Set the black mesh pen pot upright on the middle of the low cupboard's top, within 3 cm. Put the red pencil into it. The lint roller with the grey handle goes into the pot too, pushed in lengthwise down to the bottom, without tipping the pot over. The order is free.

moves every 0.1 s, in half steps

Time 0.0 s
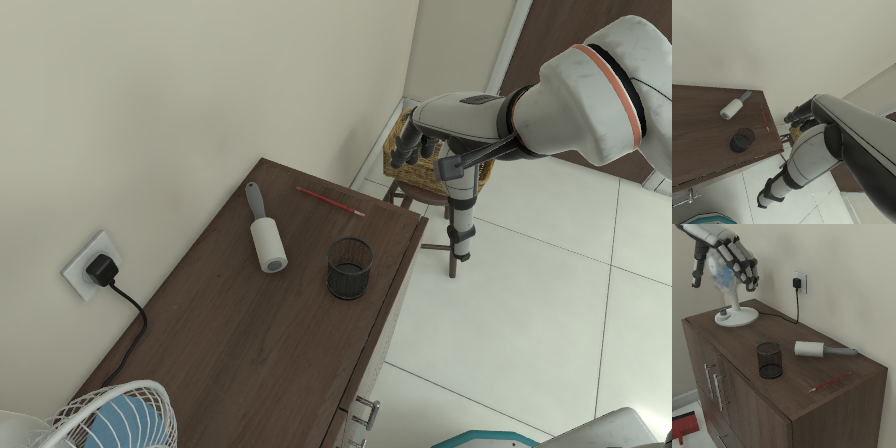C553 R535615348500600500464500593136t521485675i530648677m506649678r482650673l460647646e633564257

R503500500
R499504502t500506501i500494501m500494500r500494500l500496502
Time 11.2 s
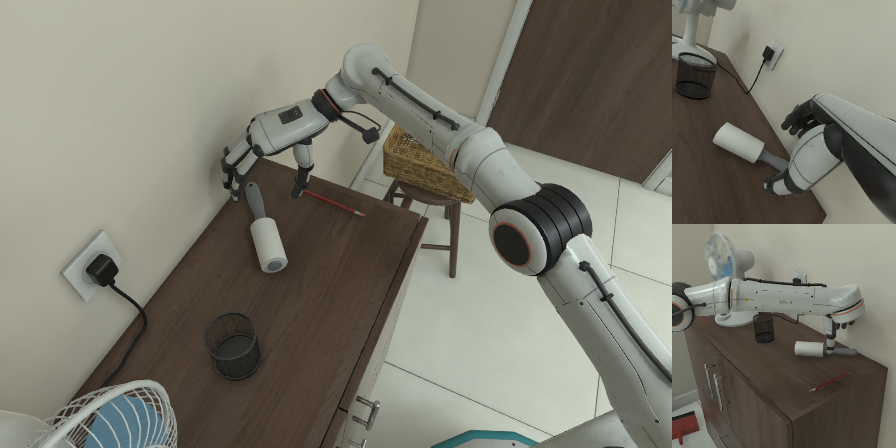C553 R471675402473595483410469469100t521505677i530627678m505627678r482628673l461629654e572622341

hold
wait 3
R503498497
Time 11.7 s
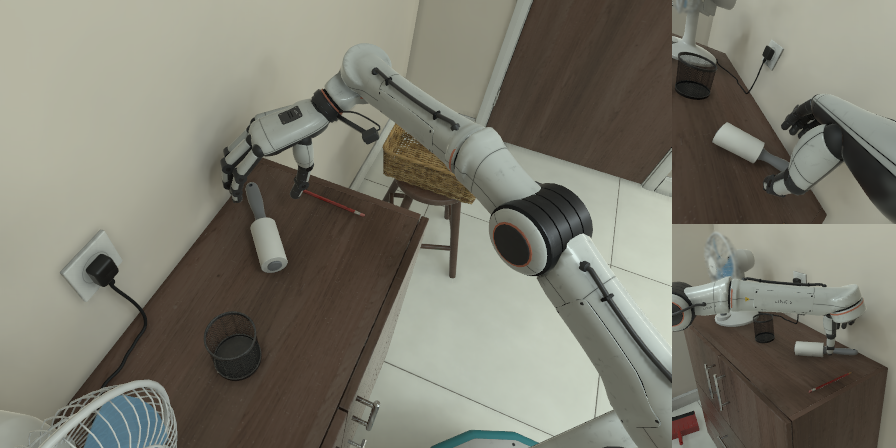C553 R471675402473595483410469469100t521505677i530627678m505627678r482628673l461629654e572621341

hold
hold
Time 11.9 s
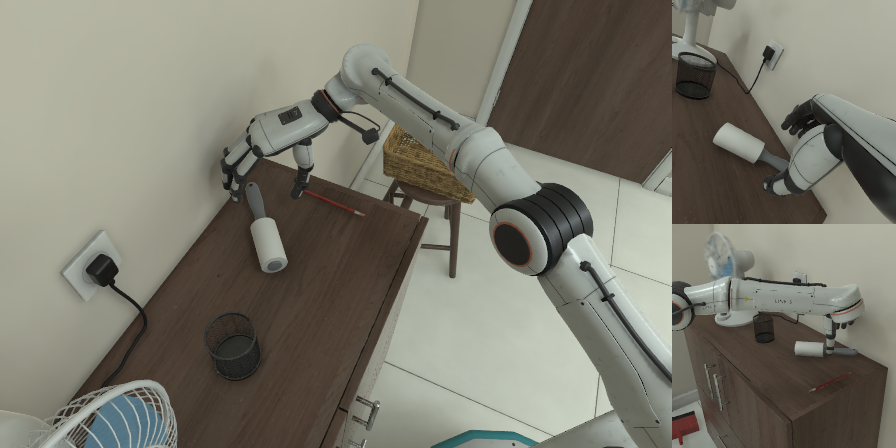C553 R471675402473595483410469469100t521505677i530627678m505627678r482628673l461629654e572621341

hold
R501506498t500506500i500495500m500494500r500495500l500494501
R498516496t500511500i500489500m500489500r500489500l500489501
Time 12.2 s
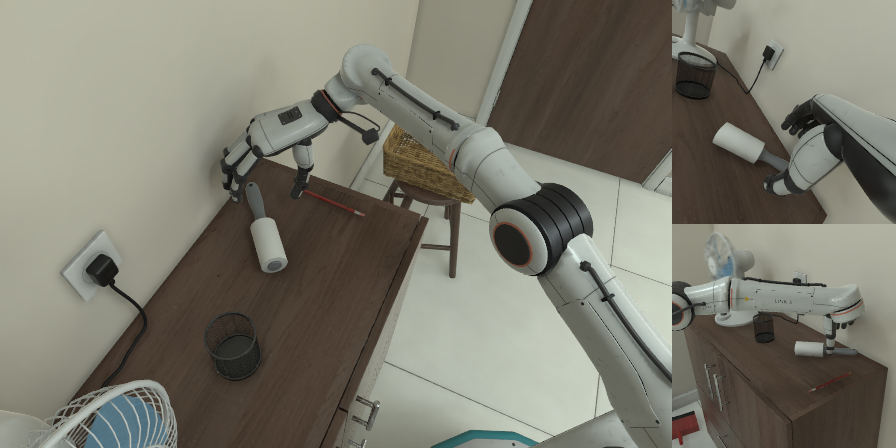C553 R471676402473595483410469469098t521507677i530626678m506626678r482626673l461627655e572621341

R492532494499500502500t500512500i500488500m500488500r500488500l500490500
R488544493t500511500i500488500m500488500r500488500l500494499
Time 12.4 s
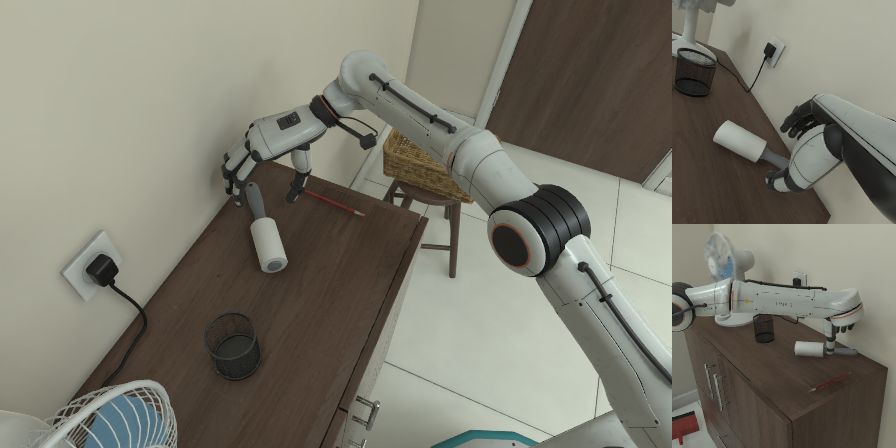C553 R470679401473595483410469469081t521515677i530617678m506617678r482617673l461618656e571622341

R488550493t500510500i500488500m500488500r500488500l500493499
R489544494t500510500i500488500m500488500r500488500l500489500
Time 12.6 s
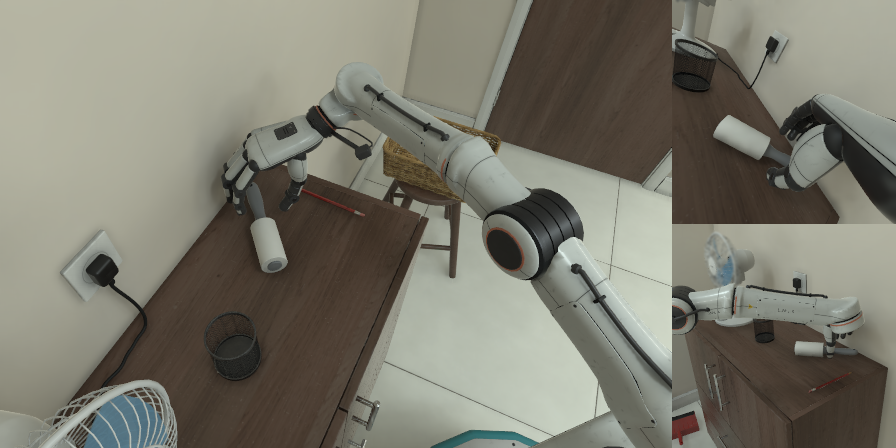C553 R468685401473595482410469469067t521521677i530609678m506610678r482610673l461615655e570625341

R494528495502500501500t500509500i500488500m500487500r500488500l500489500
R498516496t500510500i500494500m500494500r500494500l500489500
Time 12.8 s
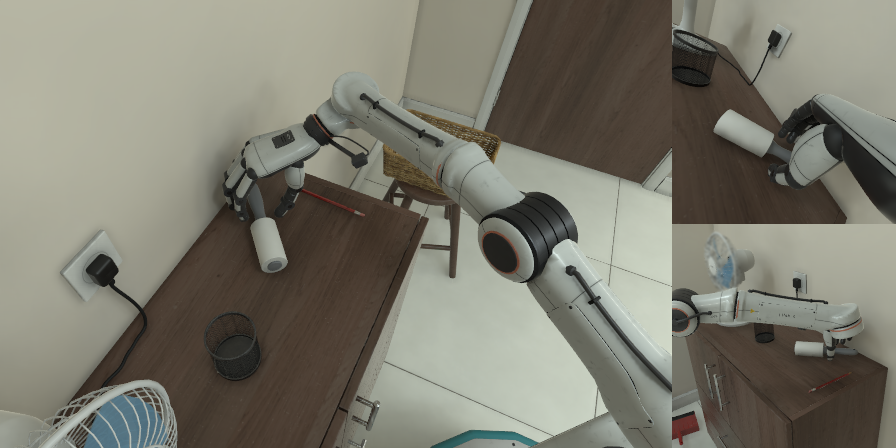C553 R467689400473595482410469469053t521527677i530602678m506601678r482602673l461606655e570626341

R500504497t500510500i500494500m500494500r500494500l500496500
Rt500501500i500497500m500498500l500496500
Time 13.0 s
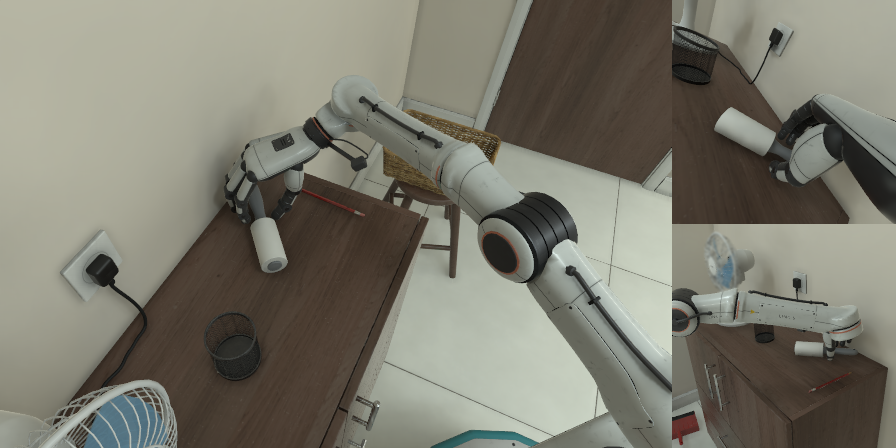C553 R467690400473595483410469469043t521534677i530598678m506598678r482599673l461601655e569626341

Rt501504499i500494499m500495499
Rt500503500i500499500m500499500
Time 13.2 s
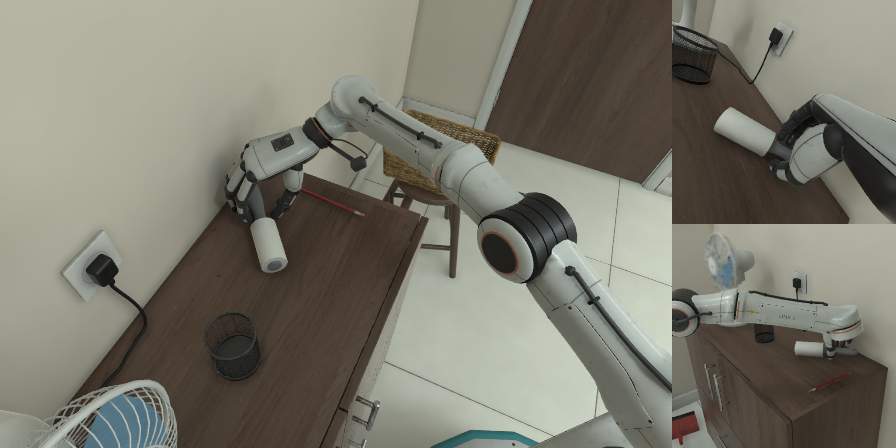C553 R466690400473595483410469469038t521535676i530594678m506595678r482596673l461600655e569626341

Rt500505499i500498499m500499499r500494500l500494500
Rt500502500i500496500m500496500l500495500
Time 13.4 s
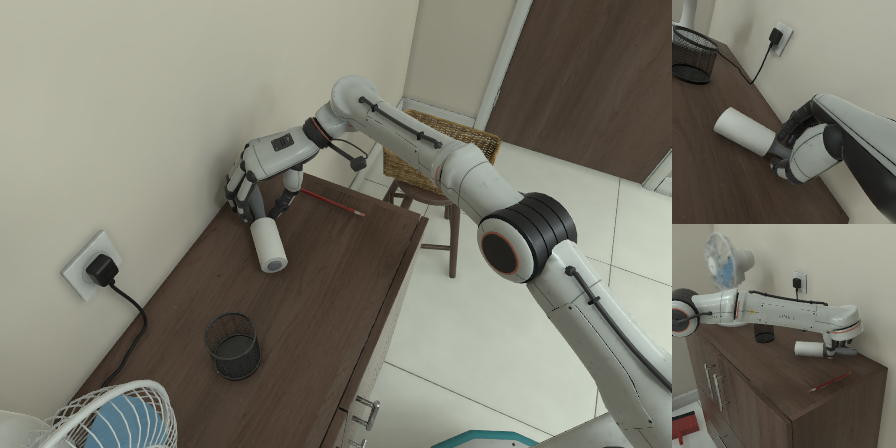C553 R466690400473595483410469469035t521538676i530594677m506595677r482593673l461596655e569626341

Rt500507500i500490500m500490500r500490500l500491500
Rt500509501i500490501m500489501r500494500l500493500
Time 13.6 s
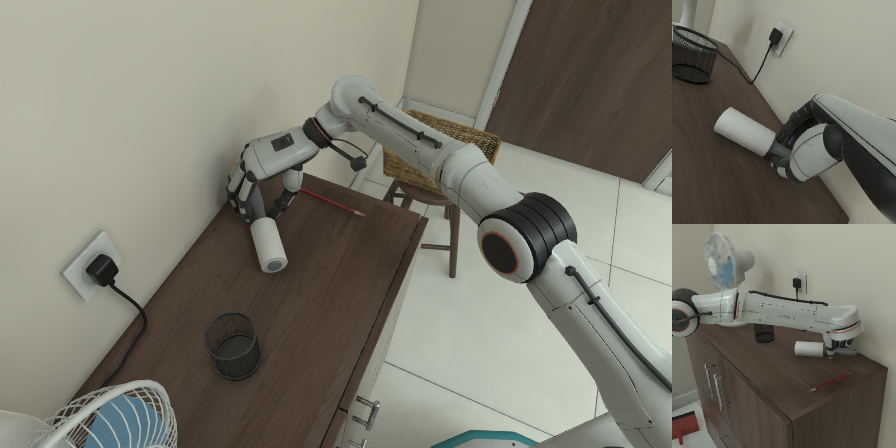C553 R466690400473595483410469469025t522542676i530587678m506588678r482588673l461591655e569626341

Rt500510500i500496500m500495500r500494500l500494500
Rt500500499i500498500m500498500r500495500l500494500
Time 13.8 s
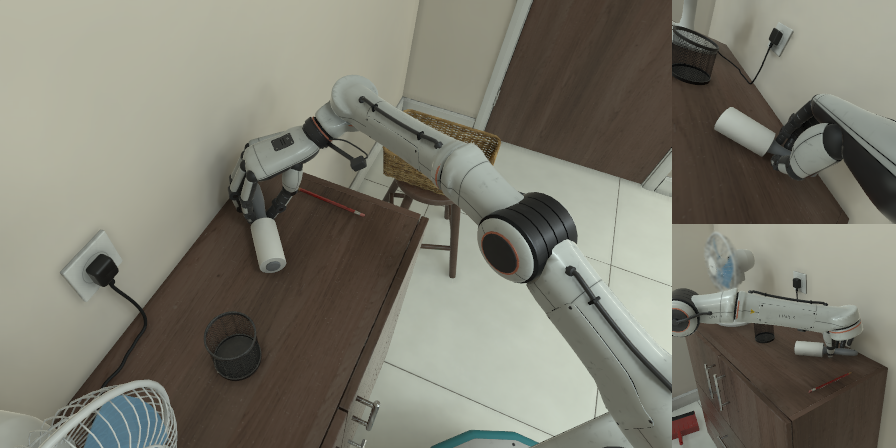C553 R466690400473595483410469469020t522544677i530586678m506586679r482585673l461588655e569626341

Rt501511496i500493497m500496498r500497499l500495500
Rt501522493i499486496m500493497r500496498
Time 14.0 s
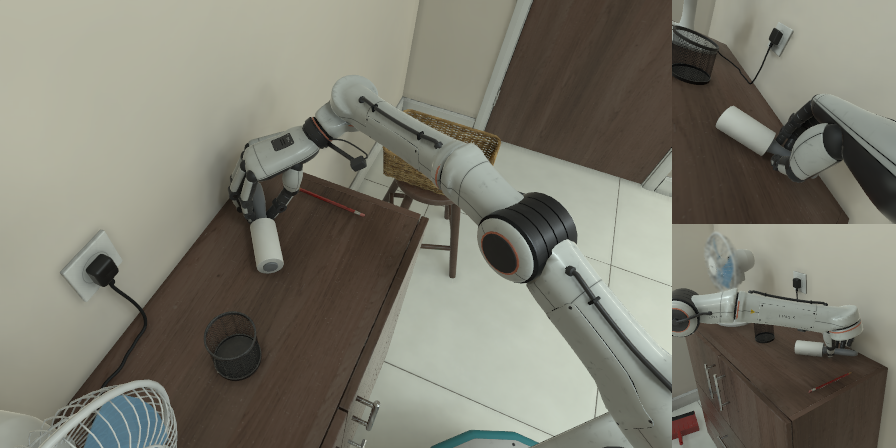C553 R466690400473595483410469469019t522545676i530585678m505584678r482584673l461584655e569626341

Rt502530490i499484494m501492496r500496498
Ri499484494r501497499
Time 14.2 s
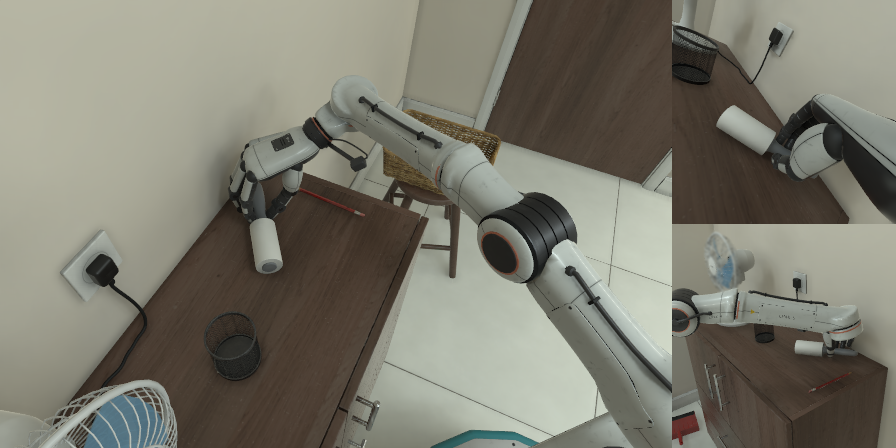C553 R466690400473595483410469469017t523546676i530585678m506584678r482584673l461583655e569626341

Rt501529490i499482494m501491497l500498500
Rt501528490r501496499
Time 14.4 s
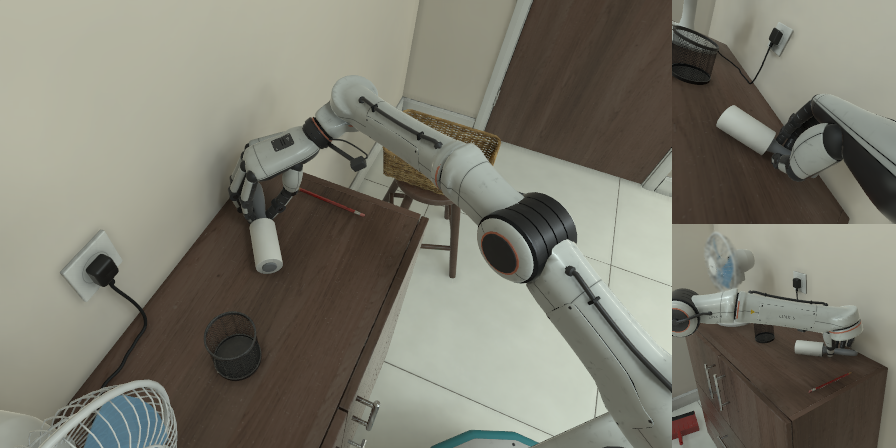C553 R466690400473595483410469469017t523547676i530585678m506584678r483584673l461582655e569626341

hold
Ri499481493m500491496
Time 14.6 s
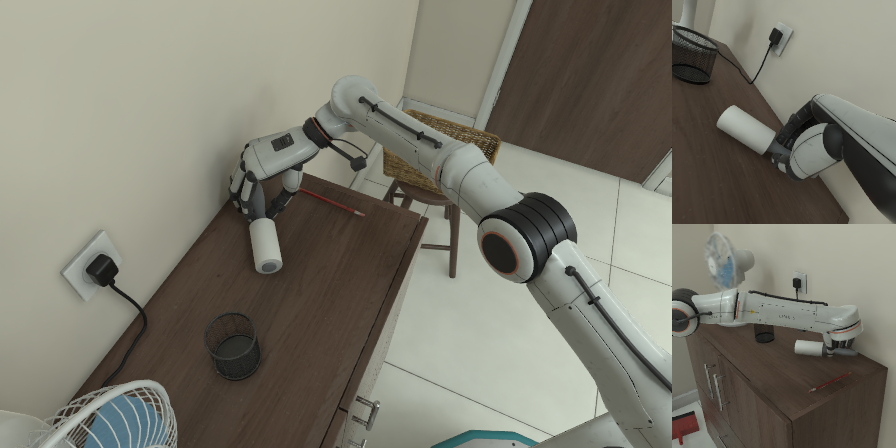C553 R466690400473595483410469469016t523547676i530585679m506584678r483584673l461582655e569626341

R503490500
R504482498
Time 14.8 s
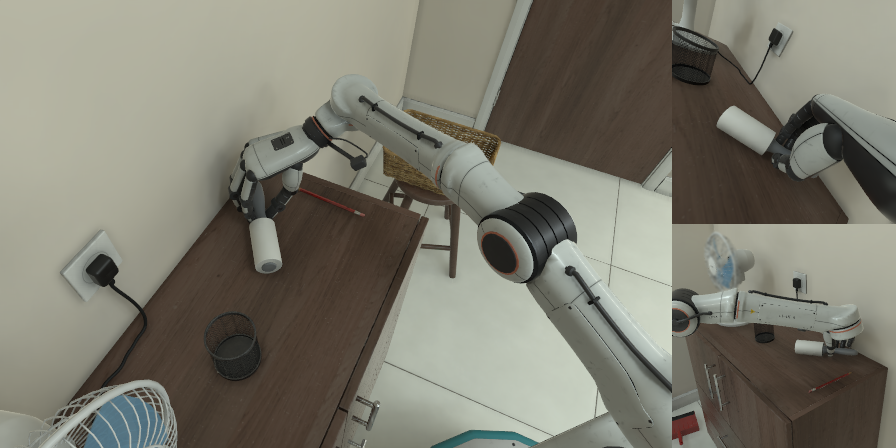C553 R466689401473595483410469469016t523547676i530585678m506584678r483584673l461582655e569626341

R506470489502496501500
R506458479505490504500
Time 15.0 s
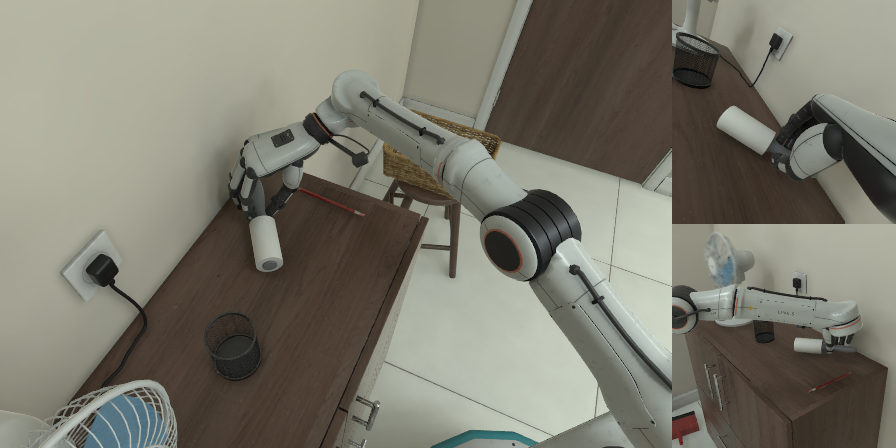C553 R467686399472595483411468467016t523547676i530585678m506584678r483584673l461582655e570624341

R511442465508484509500
R516432451511478514500
